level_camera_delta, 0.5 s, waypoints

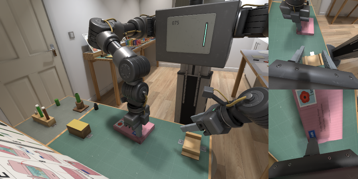R -15 427 416, 0 100 0, 62 0 79, 0. L 169 338 362, -49 67 55, 75 0 67, 60. Camera 1265, -4 46 89, 100 8 0

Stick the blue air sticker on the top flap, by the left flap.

R488496510500500500500 L500500500
